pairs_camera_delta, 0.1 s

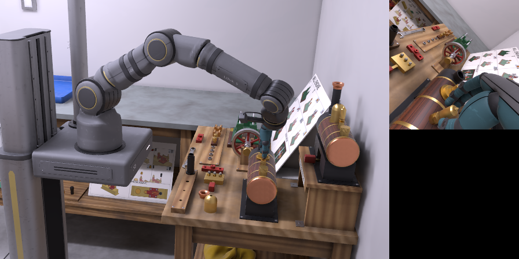R 192 62 1217, -4 94 34, 16 -33 93, 18, tips 13 24 104, 20 55 105, 6 55 105. Base. Camera 636, 4 -94 -34

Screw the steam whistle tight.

position x=+0 y=+0 z=+0 rotation rx=+0.2 ry=-0.1 rz=+0.1 grip=-1 thumb thumb_x=-1 thumb_y=+0 thumb_z=+0 index index_x=+0 index_y=-1 index_z=+0 middle middle_x=+0 middle_y=+0 middle_z=+0 | base forward=+0 left=+0 turn_left=+0.0
